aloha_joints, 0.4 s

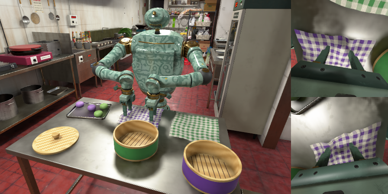R joints 76 21 -77 91 106 -116 18, 498 -75 35, 0 0 -100, -100 5 0, 60. L joints 80 23 -84 90 108 -109 9, 502 84 32, -2 1 -100, 100 -4 -2, 60. Torso joints 274. Base. Camera 1354 280 554, -87 -25 -42, -28 96 1
[1.405, 0.400, -1.459, 1.579, 1.877, -1.898, 0.162, 0.54, 1.321, 0.372, -1.341, 1.597, 1.851, -2.020, 0.321, 0.55, 0.274, 0.000, 0.000, 0.000]

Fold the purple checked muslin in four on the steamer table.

[1.365, 0.394, -1.461, 1.556, 1.821, -1.863, 0.130, 0.54, 1.274, 0.366, -1.340, 1.569, 1.781, -1.977, 0.275, 0.55, 0.274, 0.000, 0.000, 0.000]
